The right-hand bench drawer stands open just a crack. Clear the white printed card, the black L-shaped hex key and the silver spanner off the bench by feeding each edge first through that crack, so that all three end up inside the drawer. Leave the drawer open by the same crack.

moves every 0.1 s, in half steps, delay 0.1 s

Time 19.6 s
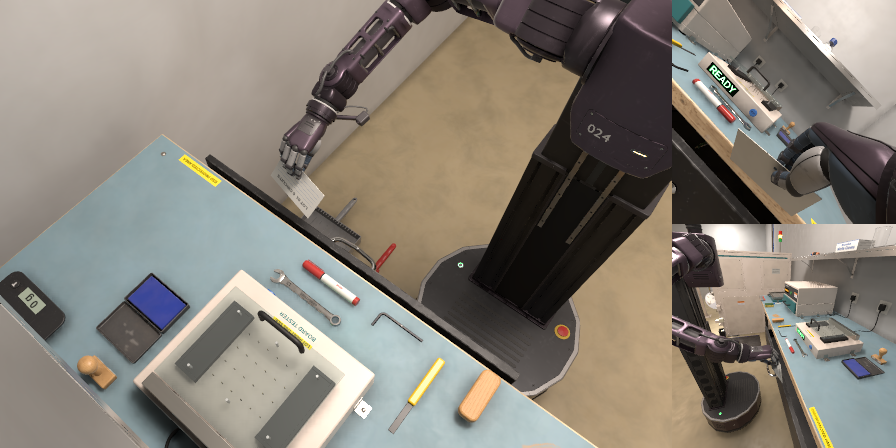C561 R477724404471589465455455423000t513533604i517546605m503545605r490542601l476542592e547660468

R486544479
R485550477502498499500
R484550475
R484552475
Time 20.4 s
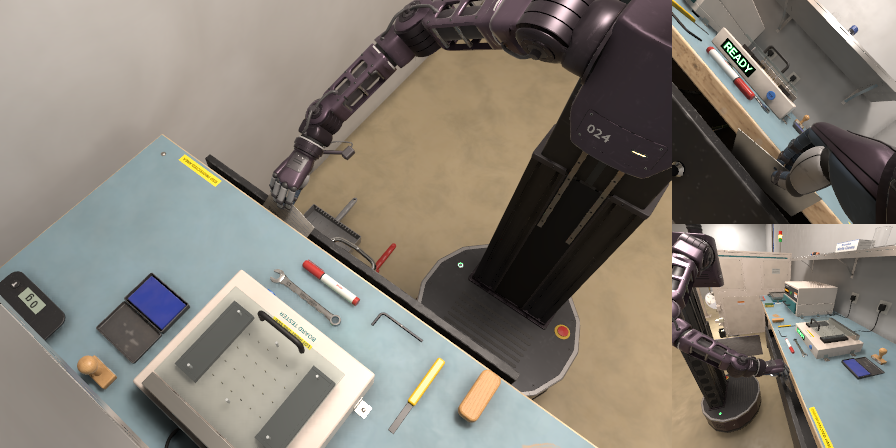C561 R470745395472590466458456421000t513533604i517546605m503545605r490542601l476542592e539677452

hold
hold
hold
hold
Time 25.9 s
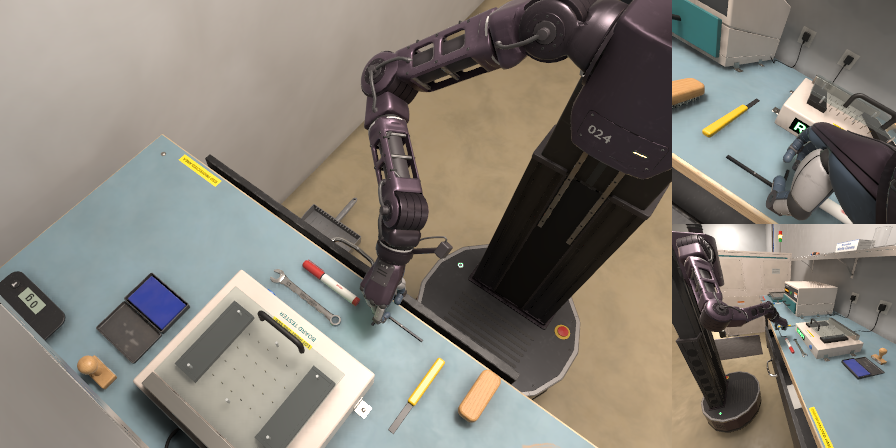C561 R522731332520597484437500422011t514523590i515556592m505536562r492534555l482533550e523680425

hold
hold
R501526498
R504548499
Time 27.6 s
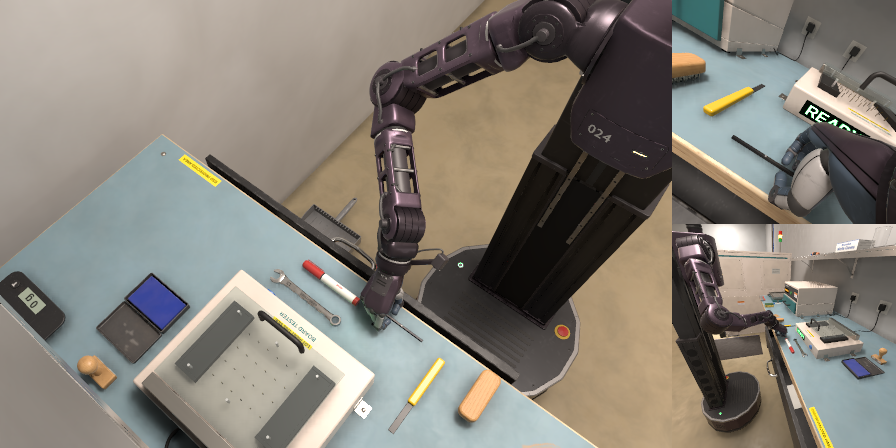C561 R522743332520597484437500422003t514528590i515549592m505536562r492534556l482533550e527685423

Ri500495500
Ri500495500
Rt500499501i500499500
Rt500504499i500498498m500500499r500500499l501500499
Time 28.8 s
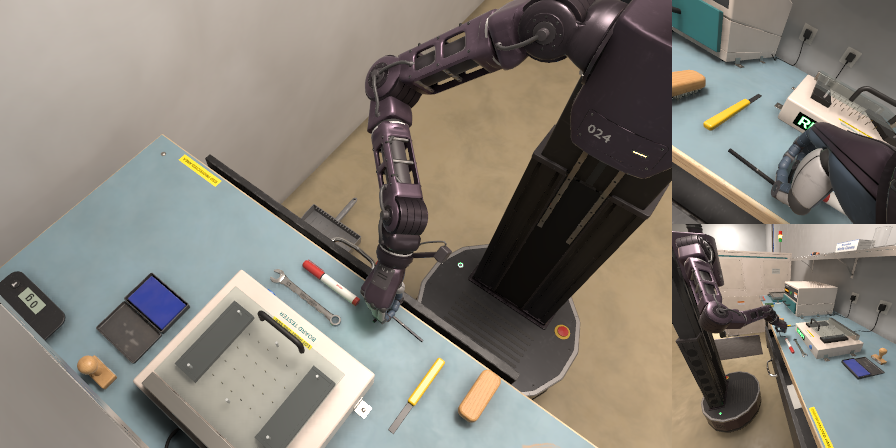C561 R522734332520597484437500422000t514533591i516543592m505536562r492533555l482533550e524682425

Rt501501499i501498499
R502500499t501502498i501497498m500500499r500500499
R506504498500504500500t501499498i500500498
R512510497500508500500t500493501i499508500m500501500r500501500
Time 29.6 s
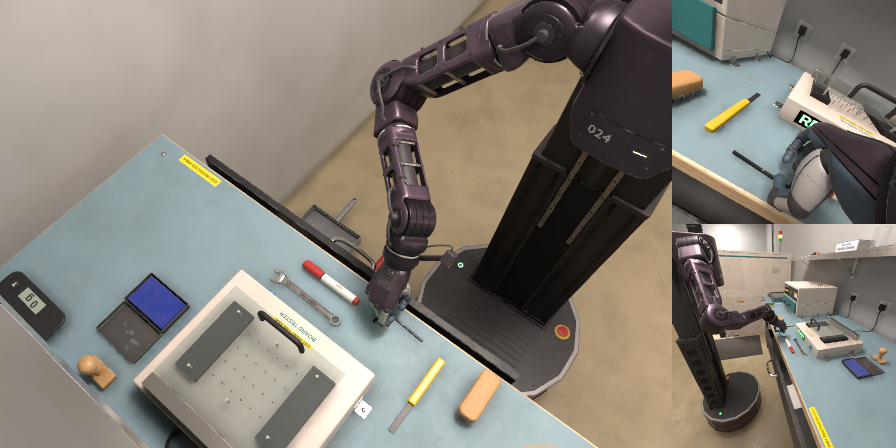C561 R524737332519597482432500426009t515524591i515555591m505536562r492534555l482533550e527685424

R504524499
R502522499
R502520499
R502518499
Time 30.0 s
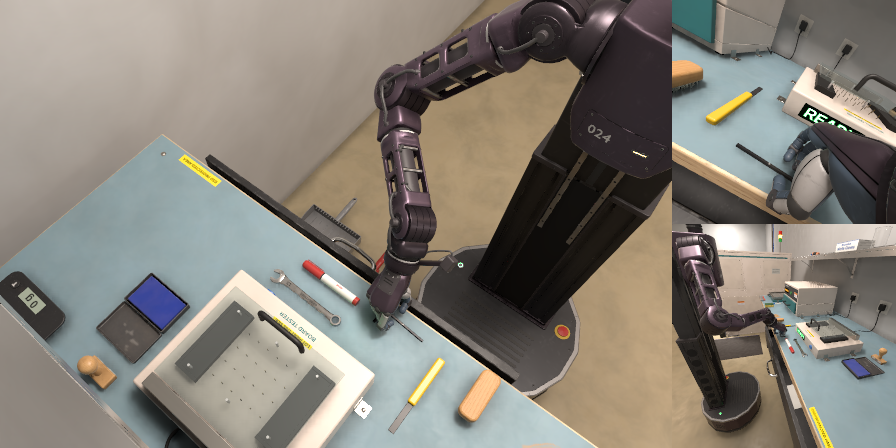C561 R524742332519597482432500426011t515523590i514556591m505536562r492533556l482533550e529687423

R502512499
hold
hold
Rt500504501i501496501
hold
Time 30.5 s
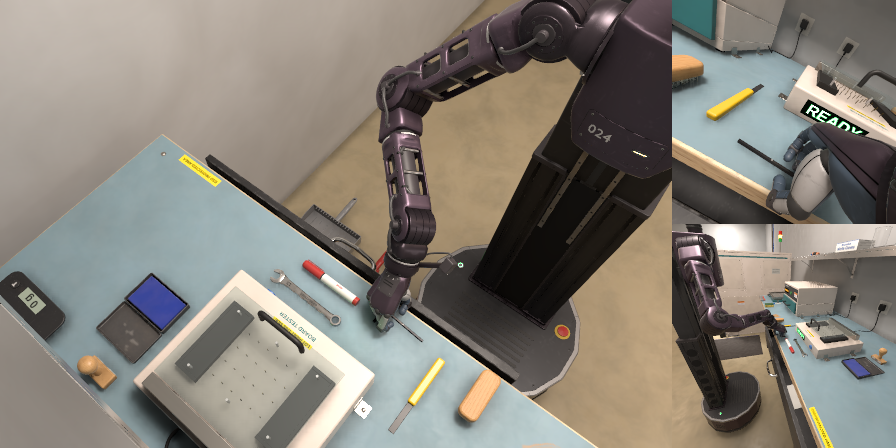C561 R525743332519597482432500426010t515523590i515556591m505536562r492533556l482533550e530688423

Ri501496501
Ri500495500
Rt500502500i500495500
Rt499497500i500495500
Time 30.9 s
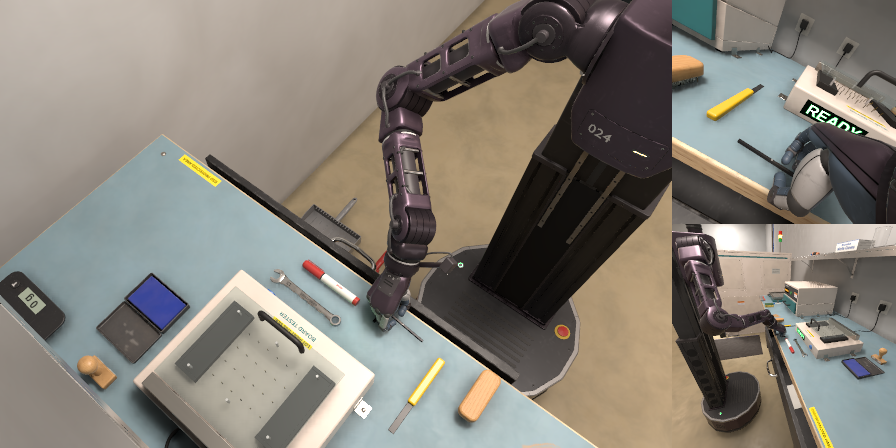C561 R525743332519597482432500426004t515527590i515550592m505536562r492533556l482533550e530688423

Ri500495500
Ri500495500
Ri501495500
Rt500501500i500499499
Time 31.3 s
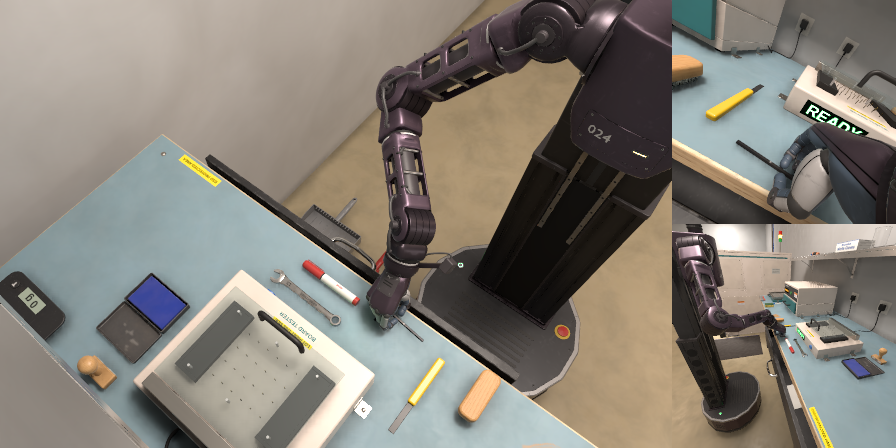C561 R524743331519597482432500426003t515525590i516544592m505536562r492533556l482533550e530688423

Rt501505499i501497498m500500498r500500498l500500498
Rm500500497
Rt500504499r500500497l501500498
Rt500503499i500497499m500500497l501501498
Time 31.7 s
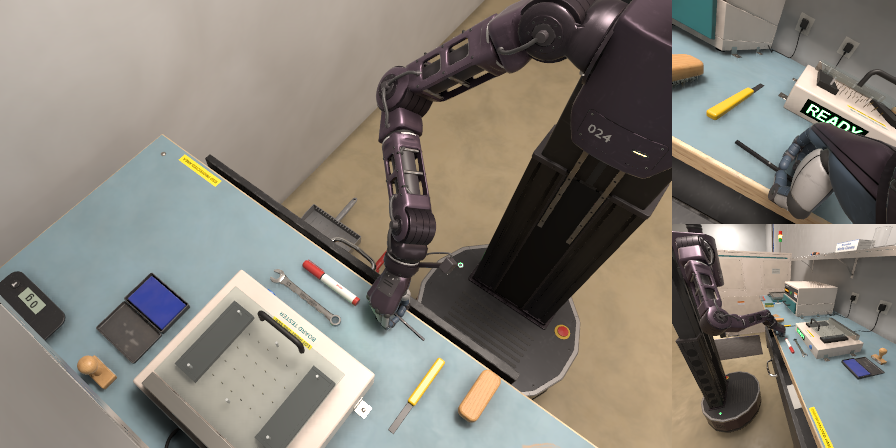C561 R525743332519597482432500426000t515528589i517542590m505536560r492533554l482533548e530688423

Rm500500497r500500498
Rt500502500i500498499r500500498l500500498
Rm500500498l500500498
Rr500501498
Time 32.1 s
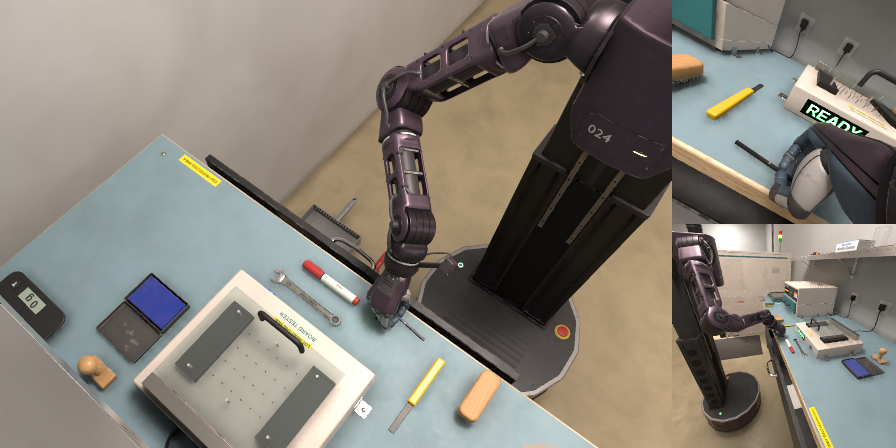C561 R525743332519597482432500426000t515528589i516542591m505536557r492533551l482533546e530688423

R501494498t500503500i501497499m500501499l500501499
R501486498t500504499m500501499
R501476498r500501499
R502468499t500502499
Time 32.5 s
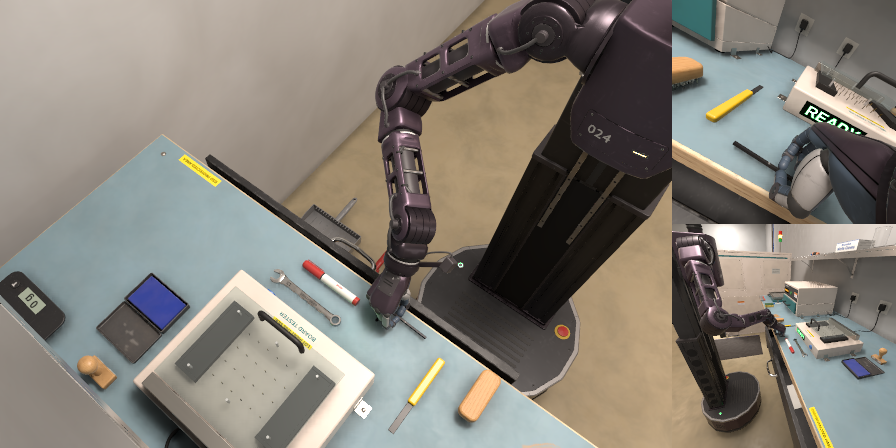C561 R524741332519597483432500427000t515529590i517542591m505537556r492534550l482534545e530687423

R502454499i500497498m500500501r500501500
R504444499499498502500r500500501l500500501
R504450501496490509500
R505462503492482515500
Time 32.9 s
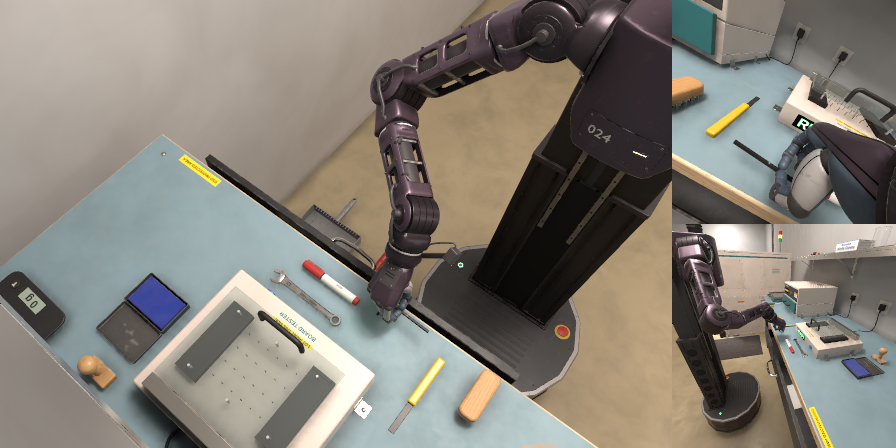C561 R525732332518597482433499426000t515529590i517542591m505537556r492535550l482534545e527685424

R506478505489474520500
R508488506488472522500
R510494507486470523500
R510494505486468523500
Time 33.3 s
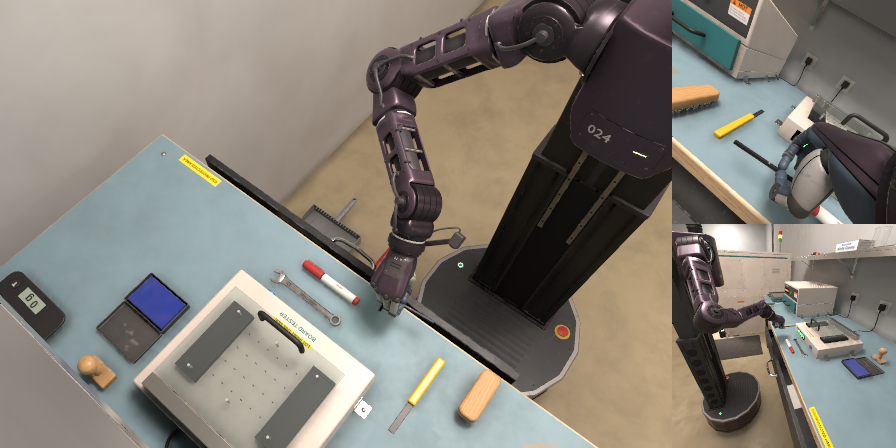C561 R525728333508597477448484416000t515529590i517542591m505537556r492535550l482534546e525681428

R508494506486468525500
R506494507488470524500
R508494506488470522500
R508494506486470523500
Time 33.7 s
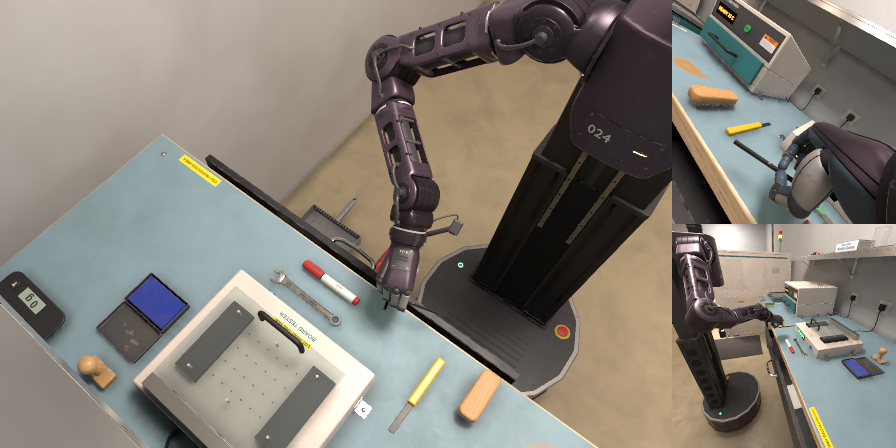C561 R526727334498595469471470409000t515529590i517542591m505537556r492535550l482534546e525678433

R508494506486470523500
R509494508486470525500
R509494508484474525500
R509494508481478526500
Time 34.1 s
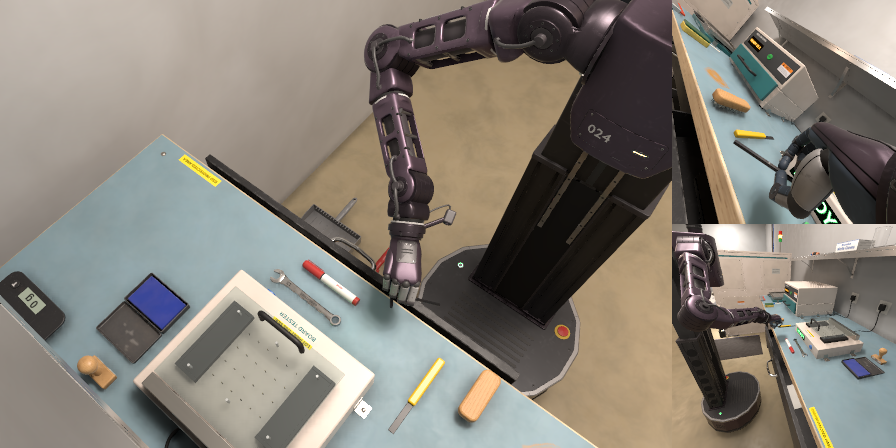C561 R527725335490590458496458409000t515529590i517542591m505537556r492535550l482534546e524675437

R509494508479480527500
R509494508477480530500
R509494508477482530500
R509494508477482530500
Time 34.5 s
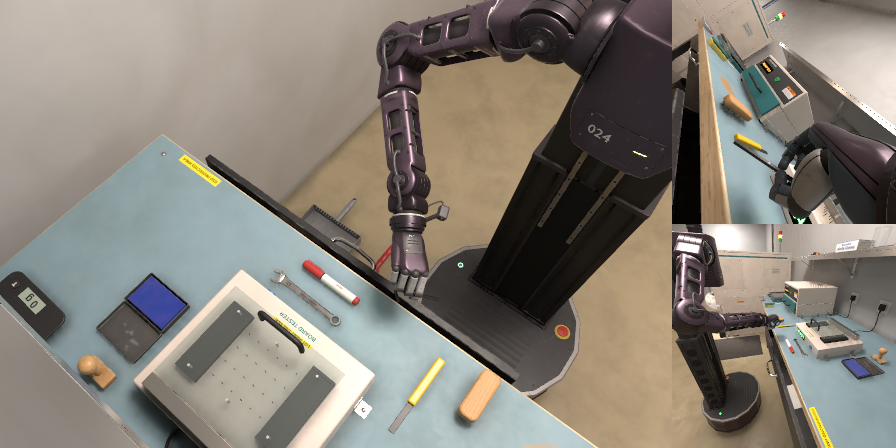C561 R528724336480580443518446418000t515529590i517542591m505537556r492535550l482534546e530678442

R509496508477482530500t500502500
R507496508477484530500
R506496507479486529500t500503499i500496497
R506496507480490531500t501504499
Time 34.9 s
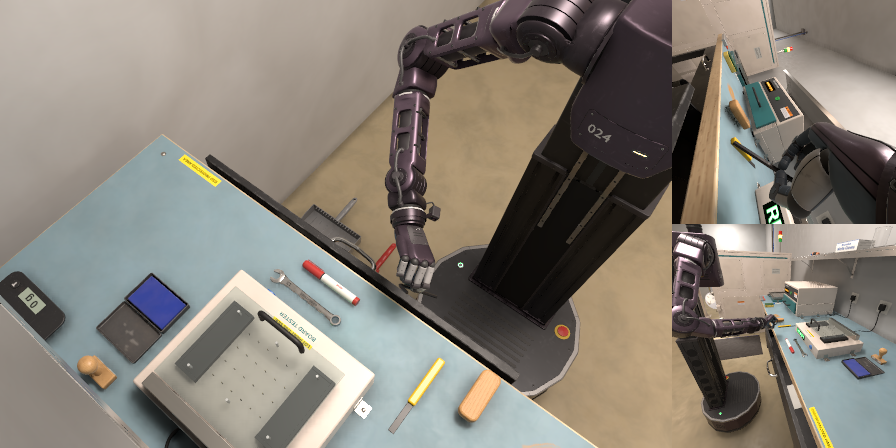C561 R529722338473565429539440430000t515529590i517542591m505537556r492535550l482534546e541684446

R507498504480496533500t501503499i501497498
R507502502479500535500i501497498
R506502500480502537500t500503499e578540488
R507502502482504537500
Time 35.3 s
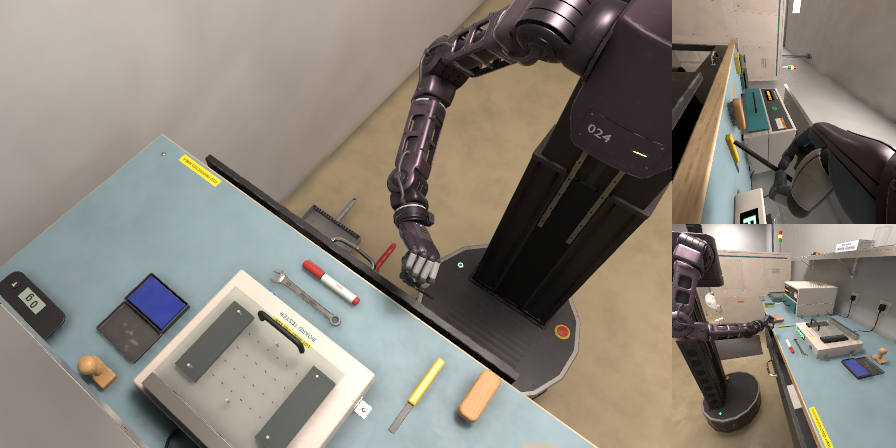C561 R530721339460544419557443441000t515529590i517542591m506537556r492535550l482534546e557692445

R505502503482504537500
R504500501482504532500
R502500499490502522500
hold
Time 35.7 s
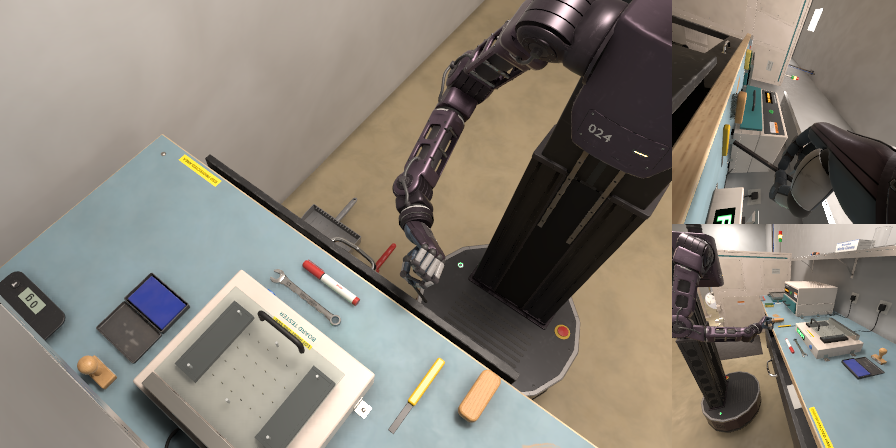C561 R531721339451526417566449445000t515529590i517542591m505537556r492535550l482534546e566697442

hold
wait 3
R501500496
R501502496
hold
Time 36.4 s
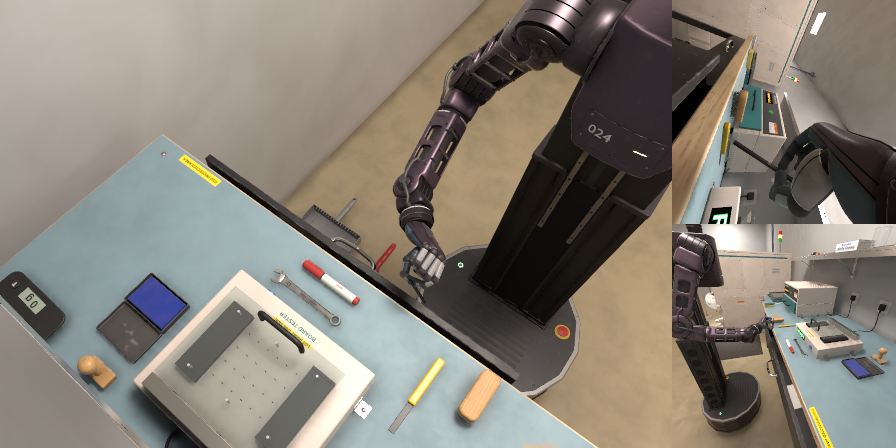C561 R531721339451525417567450445000t515529590i517542591m505537556r492535550l482534546e567697441

R501500498498500501500
hold
hold
R501524498
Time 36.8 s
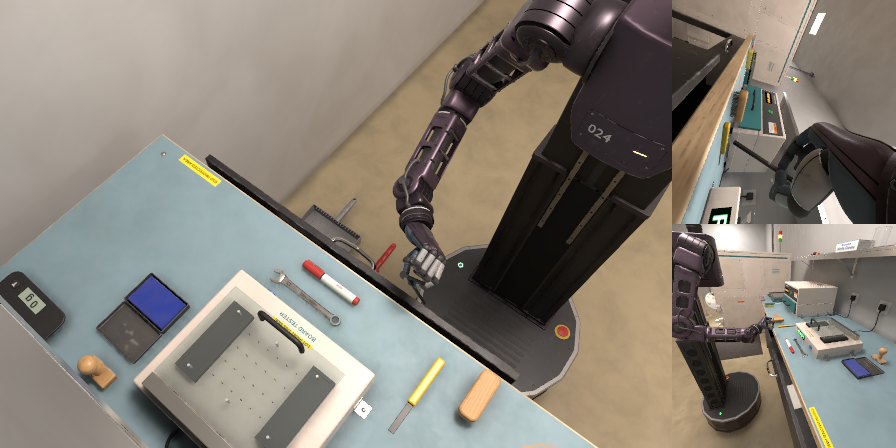C561 R531721339451524416567450446000t515529590i517542591m505537556r492535550l482534546e568698441

R501548498
R501562498
R501564498
R501564498
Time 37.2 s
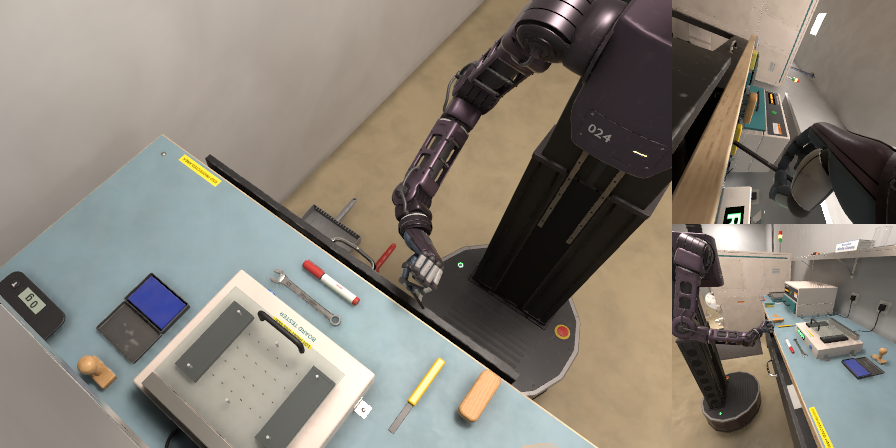C561 R531729339451524416567450446000t515529590i517542591m505537556r492535550l482534546e570700437

R502564499502500499500
R500564500
R499560498
R501540498
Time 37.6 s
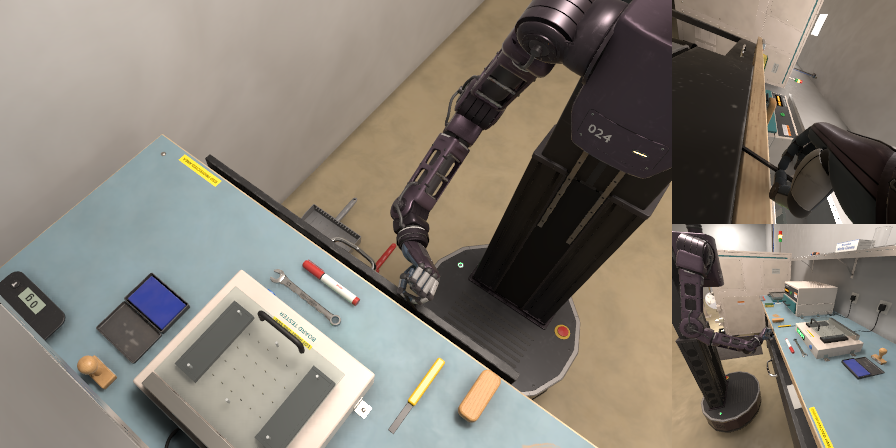C561 R531741339451524416568450446000t515529590i517542591m505537556r492535550l482534546e570703430

hold
hold
hold
hold
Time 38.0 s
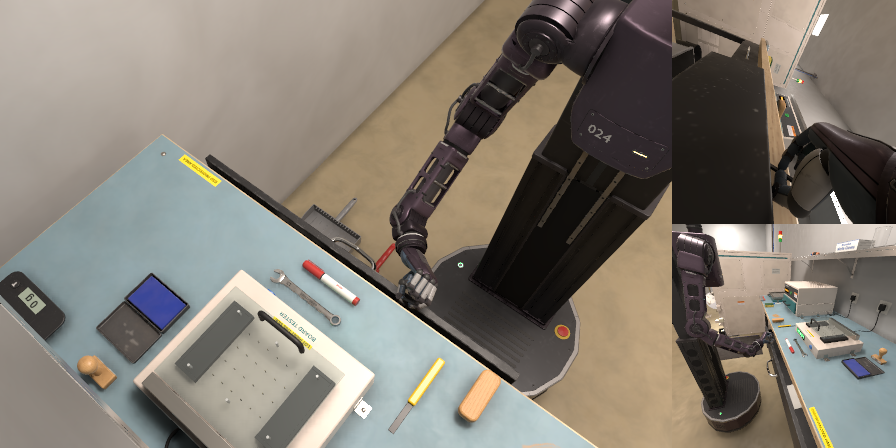C561 R531747339451524417567450446000t515529590i517542591m505537556r492535550l482534546e570704426

Rt501502499
Rt500501500i500499500
Rt500499500i500501500
Rt500497500i500503500
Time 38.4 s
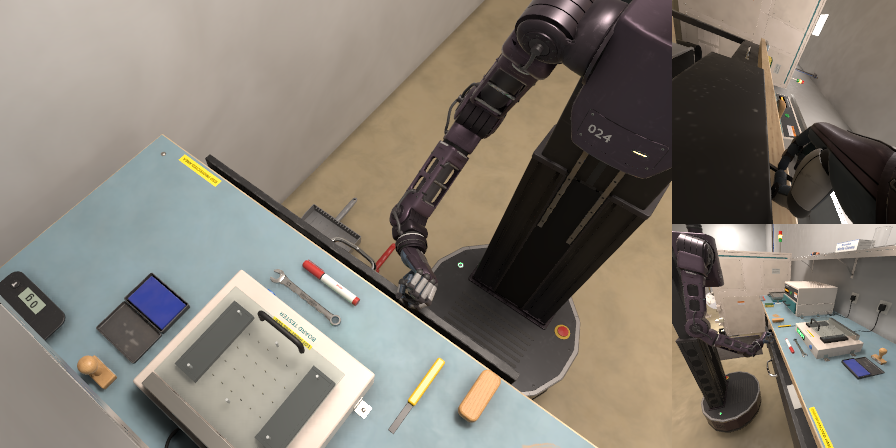C561 R531746339451524417567450446000t515529591i517542592m505537556r492535550l482534546e570704426

Rt500494501i500505500
Rt498486500i498518500m500499503r500500502l500500501
Rt499489500m500499504
Rt499495500m500500504l500500501
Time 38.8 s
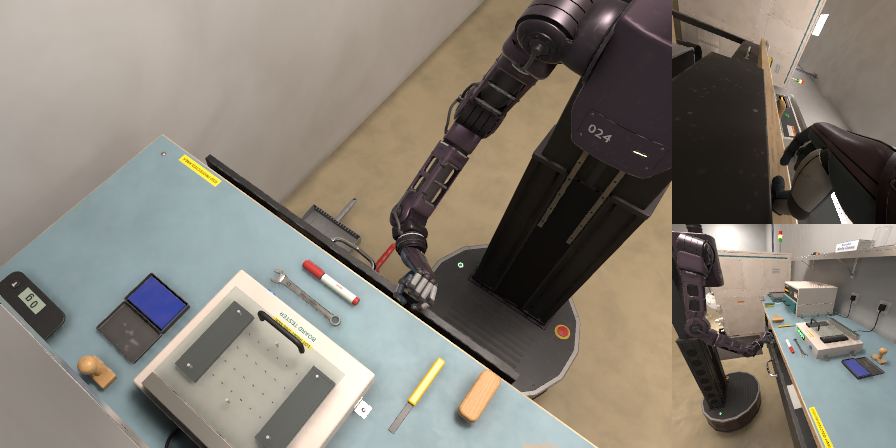C561 R531746339451524417567450446013t514519591i516554592m505537558r492535551l482534546e570704426

Rt500501500i498504500m500500503r500500502l500500501
Rl500500501
Rl500500501
Rm500500501r500499502l501499503
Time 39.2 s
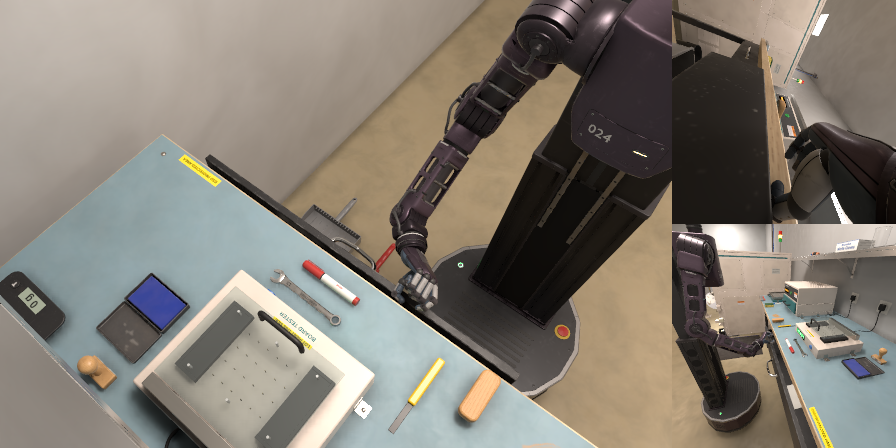C561 R531746339451524417567450446018t514518591i514561592m505537562r492535553l482534548e570704426

hold
Rl500500501
Rl500500501
hold
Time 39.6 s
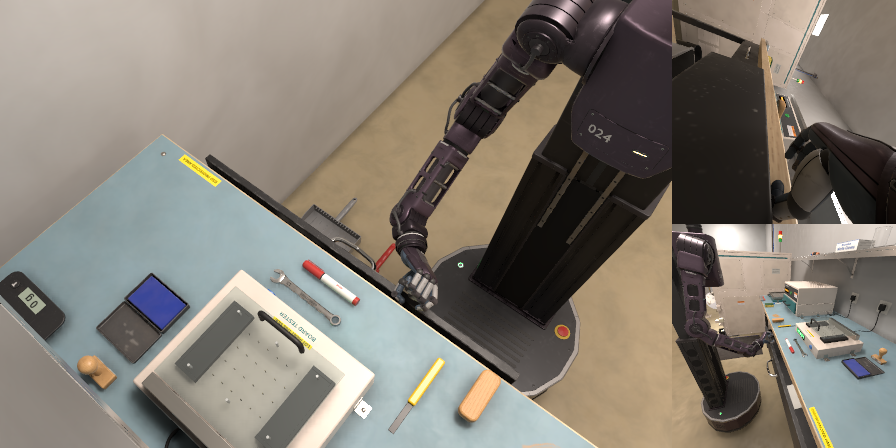C561 R531746339451524417567450445018t514518591i514561592m505537562r492534555l482533550e570704426

hold
hold
R500502500
hold
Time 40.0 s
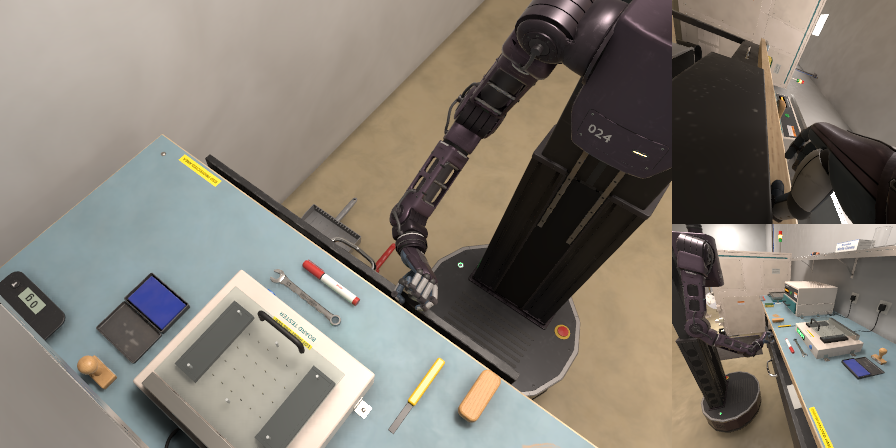C561 R531747339451525417567450445018t514518591i514561592m505537562r492534555l482533550e570704426

hold
hold
R501466498t501505500i501495500
R499436498
R498426501501504496500i501495500
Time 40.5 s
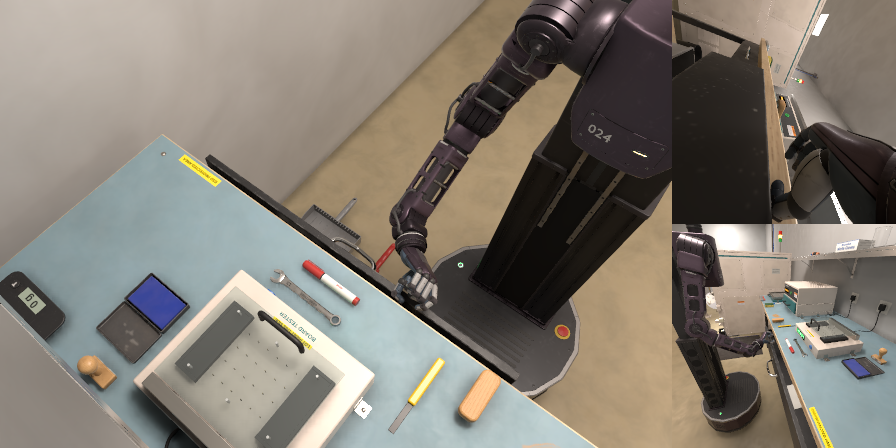C561 R530745339451524417567450445017t514519591i514560592m505537562r492534555l482533550e570704428

R494434500500508492500i500497500
R487454500502514485500
R479474498502520479500t500498500
R475486499503526474500t500500499i501496499m500500499r500500499l500500499
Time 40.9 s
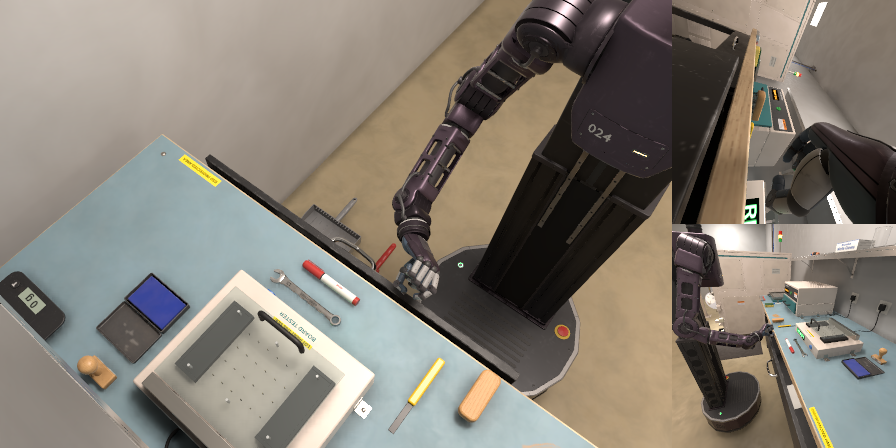C561 R528732339447530420559446440010t515523591i514555592m505537562r492534555l482533550e571700437

R473490500504528472500t500502500i500499500m499500500r499500500
R473490500504528472500t500502499i500498499
R473492500504528472500t500501500i500502500m500500501r500500501
R472492498504528472500
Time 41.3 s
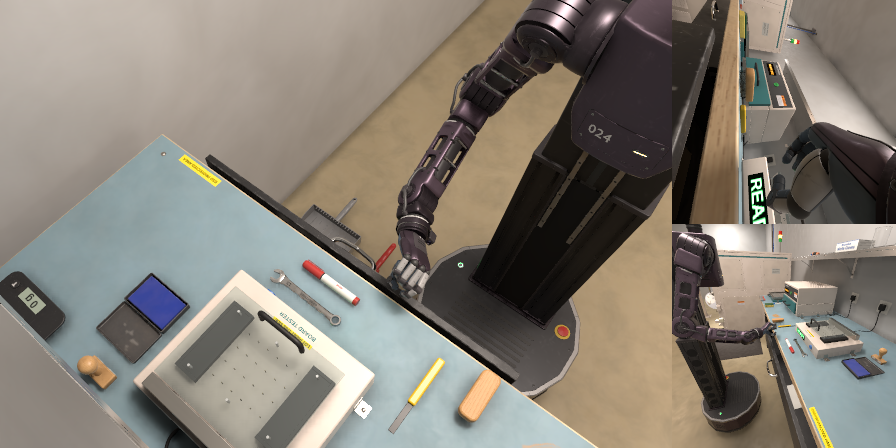C561 R523730340441541431539439431008t515524591i515553591m505536562r491534555l482533550e573700437

R472492498504528472500
R472490498504528472500l500500501
R470490498504526472500
R470490498504526472500
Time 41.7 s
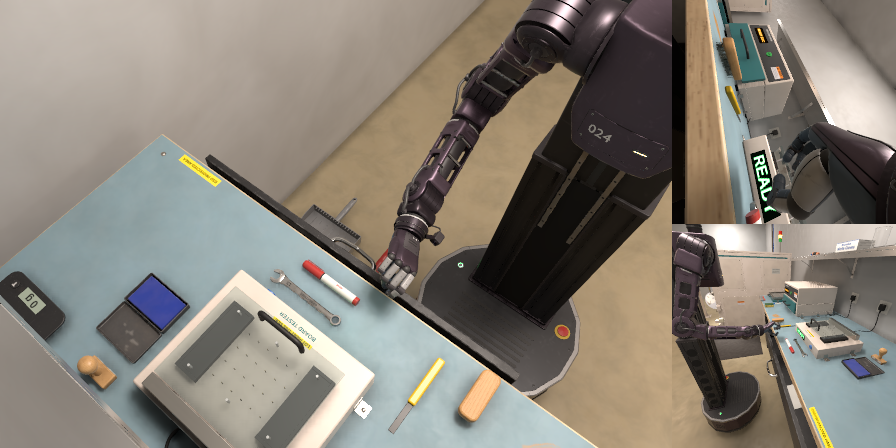C561 R517729340438555444512436424009t515524590i515555591m505537563r492534556l482533550e574700437

R468490499504528472500
R471490500504528472500
R471490500504528472500
R470492498504526472500
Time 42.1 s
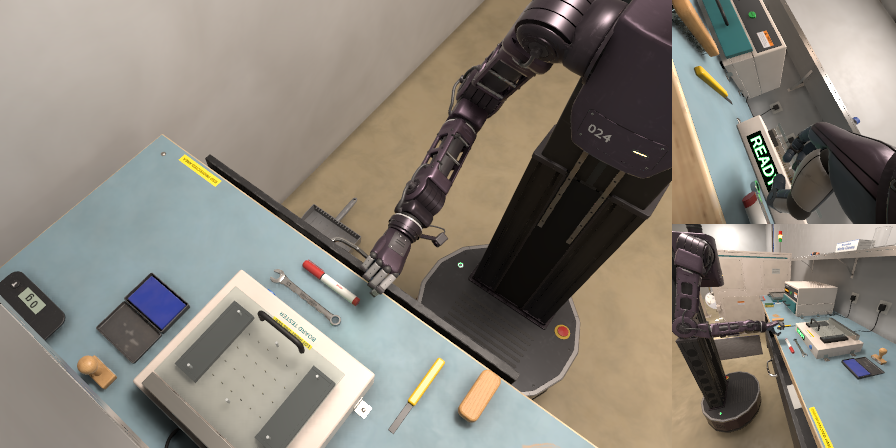C561 R511727341442569457485438423009t515524590i515555591m505537563r492534556l482533550e571701436

R470492498506526471500e468502484
R468492499506526471500e465502481
R466492499506524469500e461500480
R461498501505518467500e444492487
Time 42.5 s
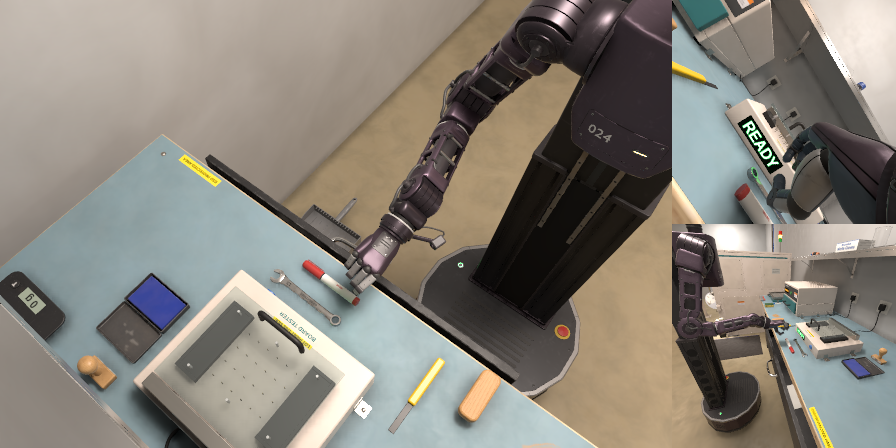C561 R504726342452582470456448427009t515524590i515555591m505537563r492534556l482533550e563701432

R457502502506510465500
R453508503508502464500
R451510502508498462500
R449510503505496461500
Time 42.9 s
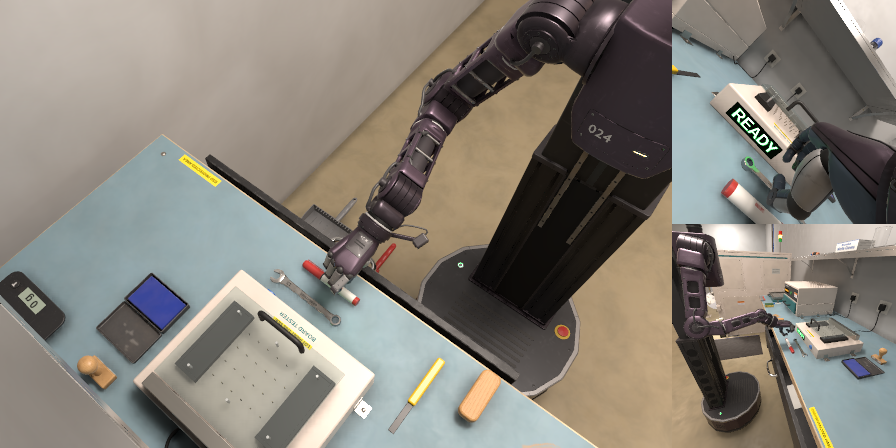C561 R497727342469592476442462428009t515524590i515555591m505537563r492534556l482533550e551698431

R449510503505496461500
R449510504507496460500
R449510504507496460500
R449510504505496459500
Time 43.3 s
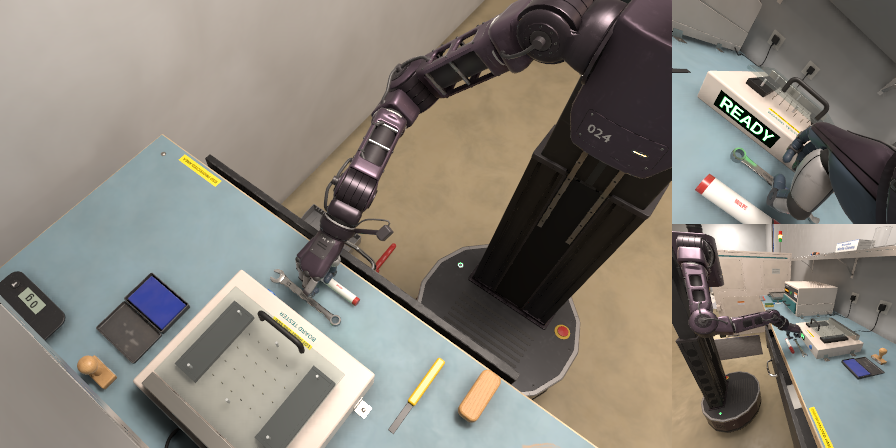C561 R486730343498598481436484425009t515524590i515555591m505537563r492534556l482533550e530686429

R451510504503496462500
R469504501502498477500
hold
R504498499501500498500
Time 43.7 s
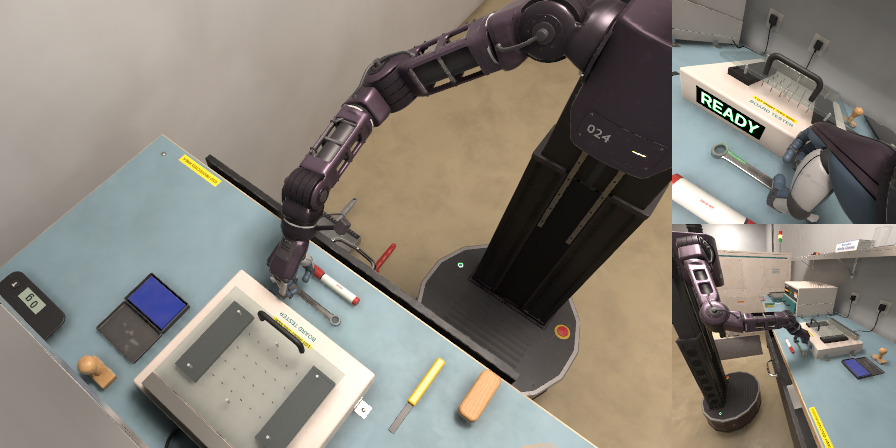C561 R478732344519597483436499423009t515524590i515555591m505537563r492534556l482533550e523681424

hold
R504500499500500500500
R504514499
R505538496
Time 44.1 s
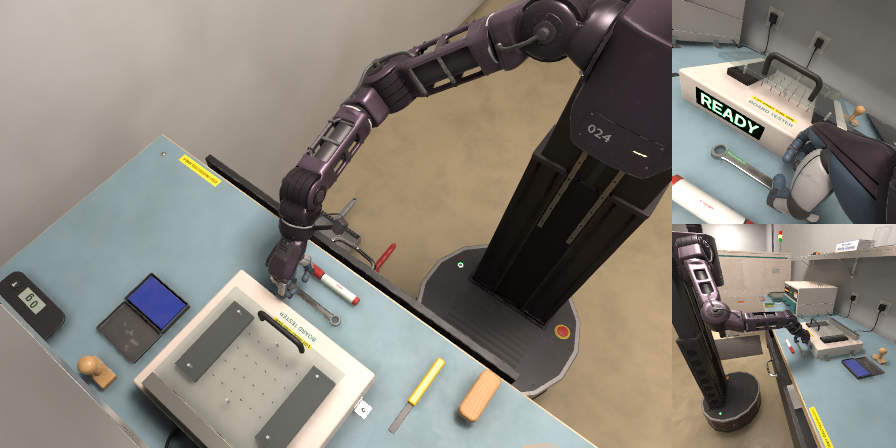C561 R479732344520597484436500423009t515524590i515555591m505537563r492534556l482533550e523681424

R507550496
R505550496
R501534496
R501524498500502500500
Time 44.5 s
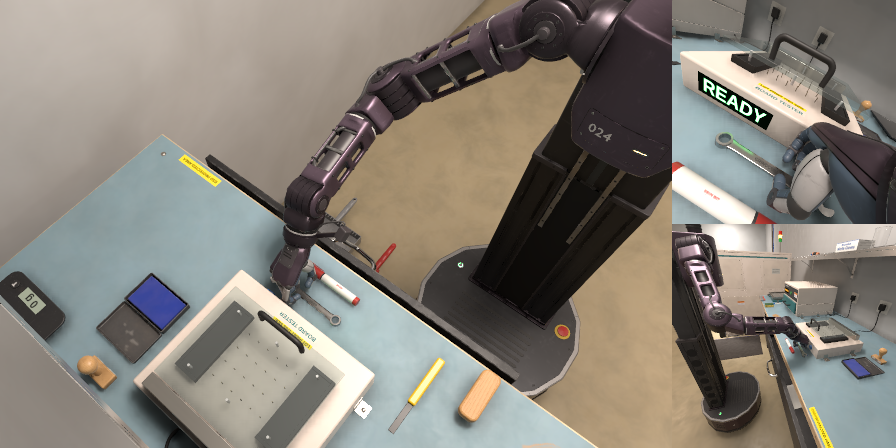C561 R480740344520597483436500423009t515524590i515554591m505537563r492534556l482533550e525684421

R501518498i499501500
hold
Ri499501501
hold
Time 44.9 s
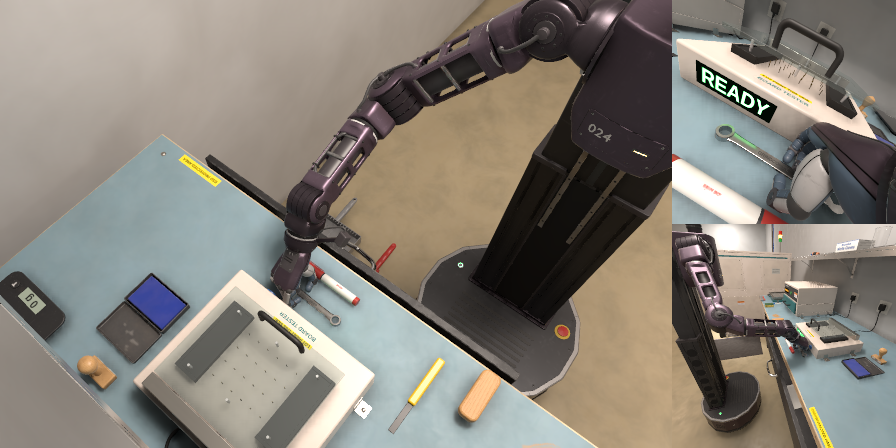C561 R480743344520597483435499424008t515524590i515554591m505537563r492534556l482533550e526685420

hold
Rt500505501i501496501
Ri501495500
hold
Rt500498500i500499500
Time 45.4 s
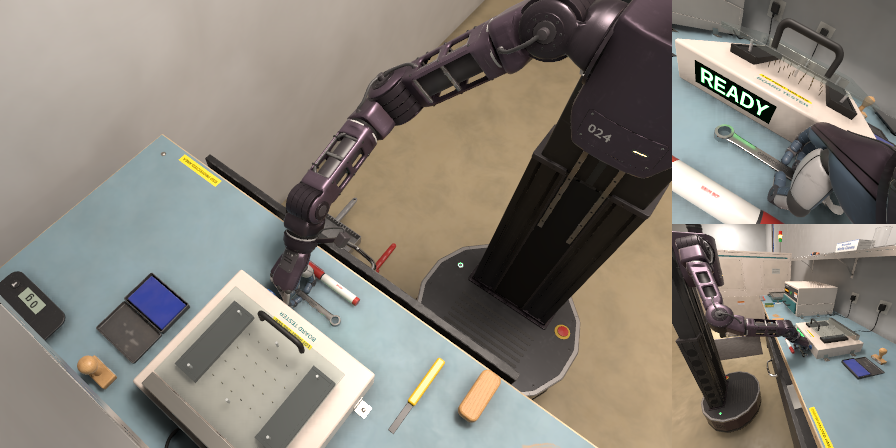C561 R479743344520597483435499424003t515528591i515550592m505537563r492534556l482533550e526685420

Rt500500499i500498499m500500499r500500499l500500499
Rt500502498i500496498m500500497r500500497l500500498
R504498501l501500498
R504492501t500504499m500500497l501500498
R502482499i501496499m500500497r500500498l501500498
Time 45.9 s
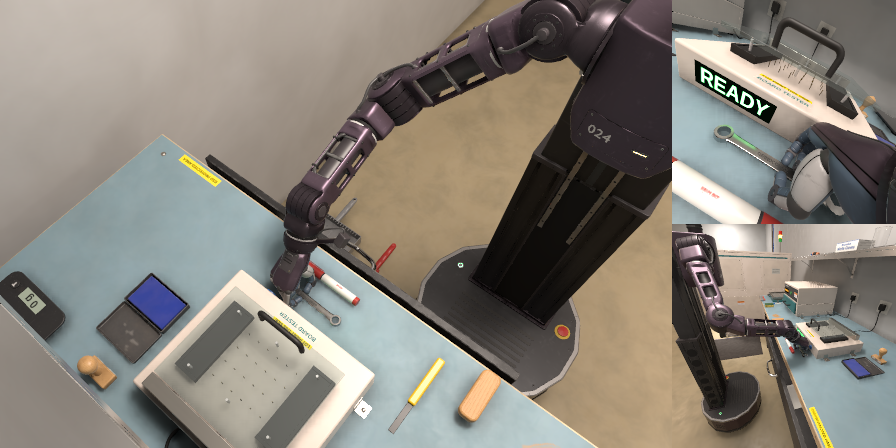C561 R480743344520597483435500424003t515527589i515549591m505537560r492534553l482533549e526685420

R502474499i501497499r500500498l500500498
R502462499t500502500i500498500m500500497r500500498l500500498
R502448501501498502500r500501498
R506444505498496507500m500500499
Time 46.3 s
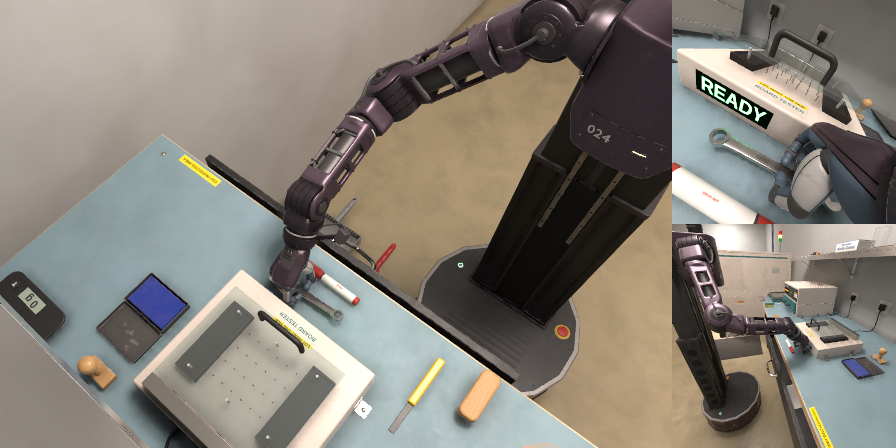C561 R480737344520597483435500424003t515527590i515549592m505537557r492534551l482533546e524683423

R511450509493494512500t501504499i501497499
R518462513489490520500t501504498i501496498l500501500
R524472518487488527500t501505498l500501499
R525480520484486532500i500495498m500500499
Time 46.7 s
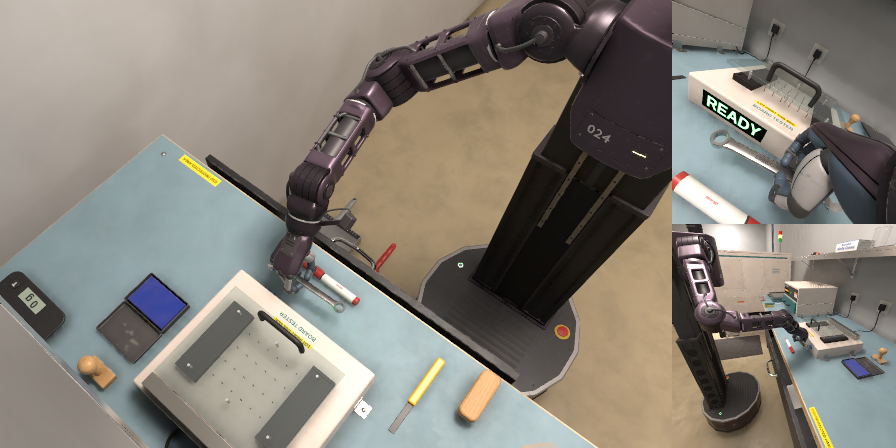C561 R481729345513597480439492421003t515527591i516549592m505537556r492534550l482534546e525680429

R525484522482484532500r499501499
R525486522484484532500t501506497m500501499l500500499
R527486521484484532500i501496498m500501499r500501499
R525486520485486534500
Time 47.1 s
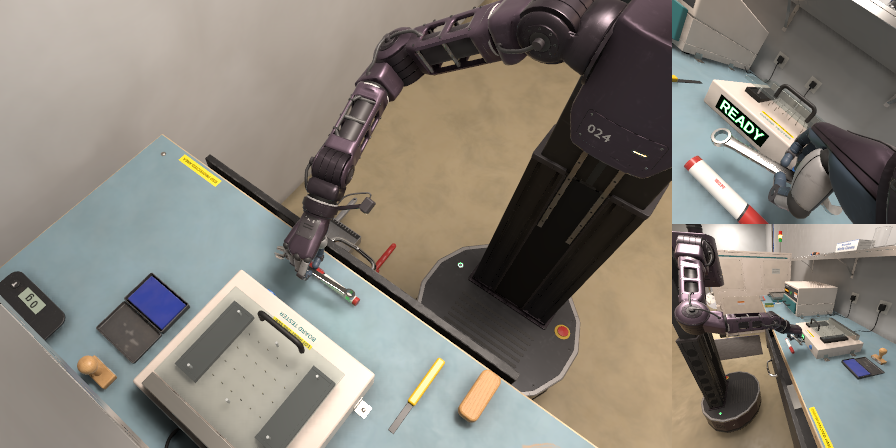C561 R485725350492595468453468418003t515527591i515548592m505537555r491535549l482534545e531678442

R525486520483486534500
R525488520484484532500
R525490522484484532500
R523490520484484532500
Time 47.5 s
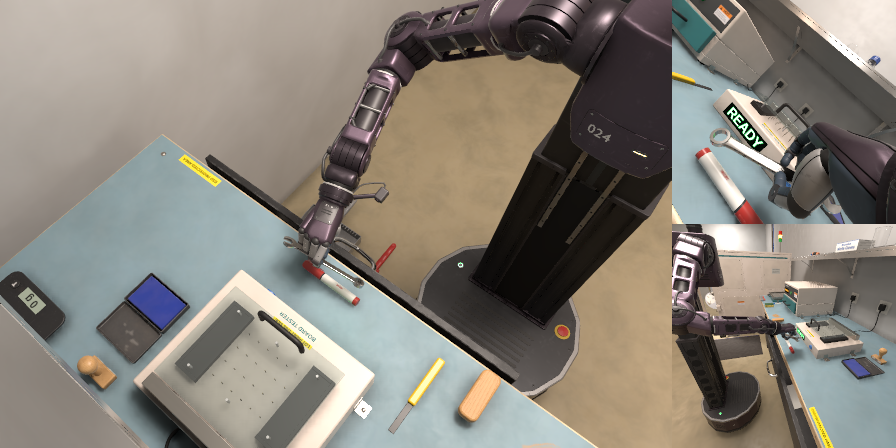C561 R489722354475586456472450418003t515527591i516548592m505538555r492536549l482534544e535675450

R523490520482484532500
R523490520482486532500
R523492520484486532500
R522492519485484534500
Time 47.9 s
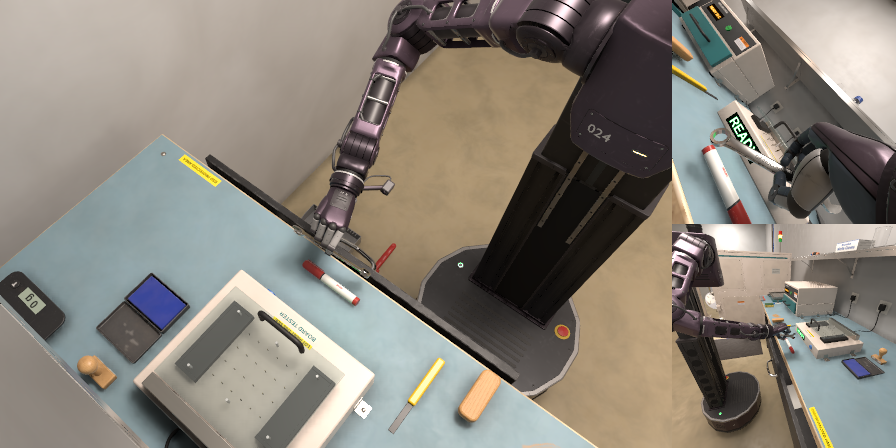C561 R493720358463575445490438422003t515527591i516548592m505538555r492536549l482534544e537672453

R522492519485484534500
R519492515484484532500
R514496513484486532500
R511498509482486532500
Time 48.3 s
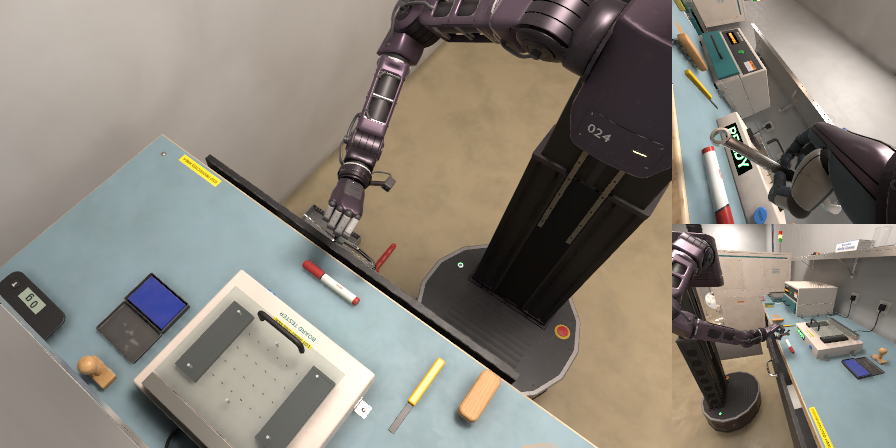C561 R496718361454559433513430429003t515527591i516548592m505538555r492536549l482534544e538671456

R509500508482486532500
R508502506484484532500
R508504506485484534500
R508502506485484534500
